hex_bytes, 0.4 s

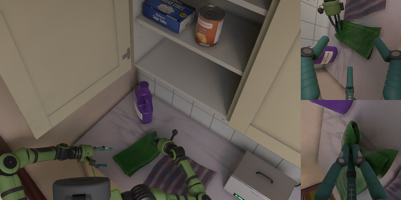R 62 1462 857, -46 58 68, 88 41 25, 10. L -188 1339 696, 84 51 21, -3 43 -90, 92. Camera 1534, 2 79 62, 100 -2 0

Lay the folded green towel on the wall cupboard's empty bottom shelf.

931749702800800800F3194574472580080080017F
